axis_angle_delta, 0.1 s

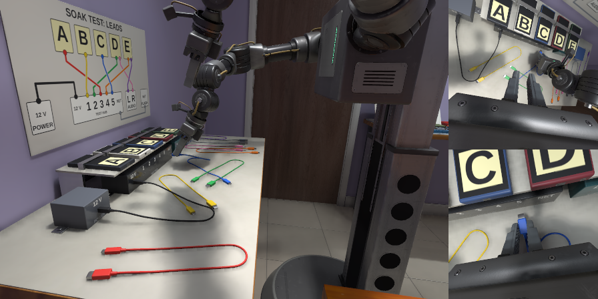R 613 46 52, 50 2 -87, 3 -100 0, 15. L 505 235 304, 39 -28 -88, 0 -95 31, 16. Base. Camera 314 873 321, 15 -95 -29, -99 -16 2

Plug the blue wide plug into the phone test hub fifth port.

right position: 0.6 -0.1 -1.3; rotation: -0.14 -0.13 -0.98 2.1; gripper: 0.0
left position: 0.0 0.0 0.0
base: 0.0 0.0 0.0
